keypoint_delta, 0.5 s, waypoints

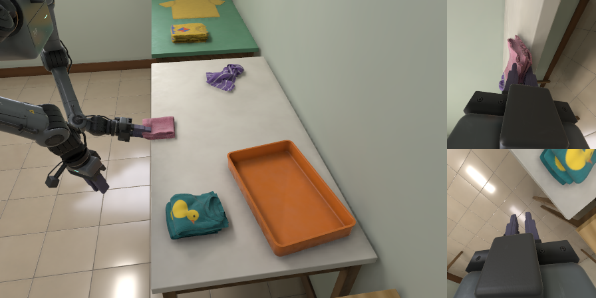R -355 741 737, 20 97 16, 89 -11 -45, 18. L -325 921 1249, 96 26 15, -25 97 -3, 16. Base. Camera 933, 0 63 78, 100 0 0

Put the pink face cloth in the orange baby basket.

R500500500 L562323503484533466491548463 B500500500
